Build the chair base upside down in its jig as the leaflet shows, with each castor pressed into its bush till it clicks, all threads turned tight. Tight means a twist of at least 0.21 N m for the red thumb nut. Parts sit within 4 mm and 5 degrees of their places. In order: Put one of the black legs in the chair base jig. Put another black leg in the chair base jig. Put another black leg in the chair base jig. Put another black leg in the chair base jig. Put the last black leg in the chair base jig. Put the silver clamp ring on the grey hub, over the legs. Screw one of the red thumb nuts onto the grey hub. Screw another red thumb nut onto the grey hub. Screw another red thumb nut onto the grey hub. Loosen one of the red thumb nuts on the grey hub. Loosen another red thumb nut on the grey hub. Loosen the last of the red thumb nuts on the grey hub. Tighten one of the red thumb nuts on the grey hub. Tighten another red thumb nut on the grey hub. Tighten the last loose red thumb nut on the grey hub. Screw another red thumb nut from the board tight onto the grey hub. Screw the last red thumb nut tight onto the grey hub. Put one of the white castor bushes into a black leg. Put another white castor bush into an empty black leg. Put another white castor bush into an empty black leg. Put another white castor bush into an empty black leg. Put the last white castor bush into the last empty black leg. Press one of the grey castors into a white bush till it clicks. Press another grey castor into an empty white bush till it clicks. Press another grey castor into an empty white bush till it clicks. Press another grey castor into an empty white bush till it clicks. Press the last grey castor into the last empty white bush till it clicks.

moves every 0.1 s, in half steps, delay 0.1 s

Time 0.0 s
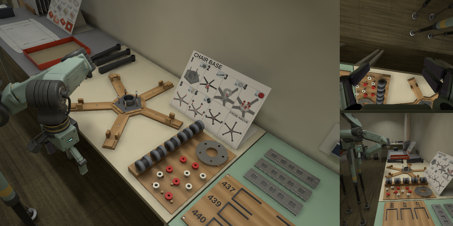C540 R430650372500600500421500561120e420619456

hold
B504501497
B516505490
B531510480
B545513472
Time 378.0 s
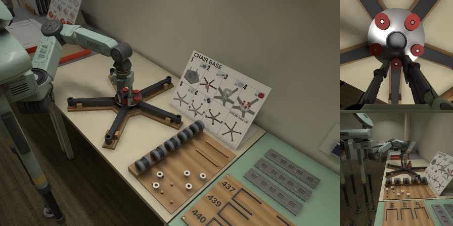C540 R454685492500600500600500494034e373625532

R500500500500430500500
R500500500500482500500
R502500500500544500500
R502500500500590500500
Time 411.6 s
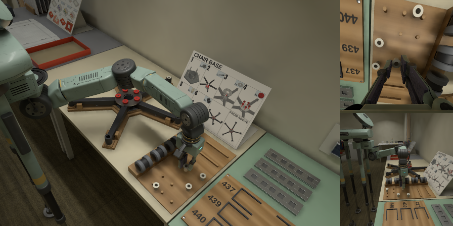C540 R521685401500600500421500561022e460632468

R440444606502500500500
R433470616502500500500
R433490618502500500500
R433498616502500500500
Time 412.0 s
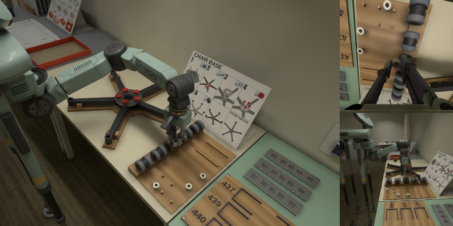C540 R510673421502600501420501561022e450624488

R431500619
R431502619504500502500
R431502621504500502500
R431502619
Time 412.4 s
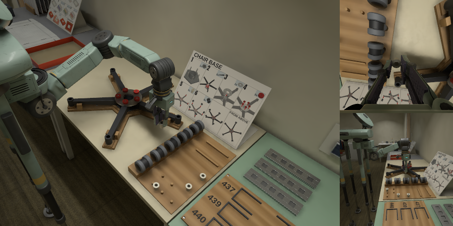C540 R496672445503600503420501561022e433623509

R431500619502500500500
R431500619
R433502618504500500500
R431502621
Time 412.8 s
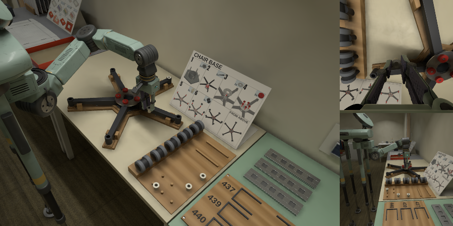C540 R482672469505600504421501561022e412625525

R431502619
R431502619502500500500
R431504619504500500500e386520521
R433504616504500500500e382496506
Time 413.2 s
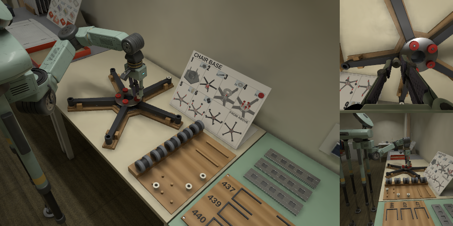C540 R468672493505600506421501561022e388631533

R433506618e385492497
R433508618502500500500
R433510618504500500500
R431512619
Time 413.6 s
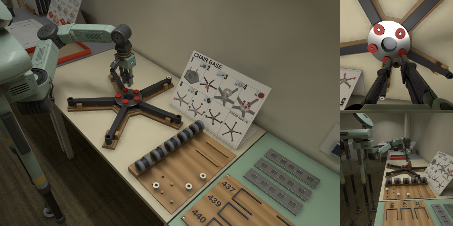C540 R454674517506600507421501561022e365632534

R431512617504500500500
R433512616504500498500
R435510616
R436508612
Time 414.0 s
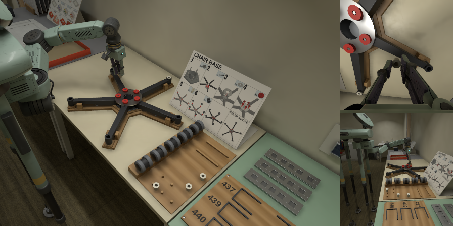C540 R440676541508599509421501561022e348638532

R441508603504500500500
R450506588
R468502556
R483500530
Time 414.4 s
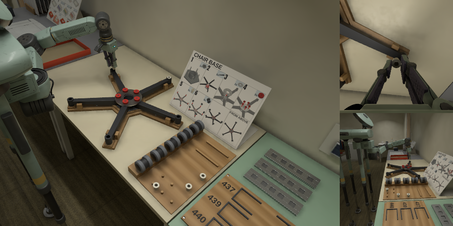C540 R428678562508599510421500561022e340642529

R495500511
hold
hold
hold
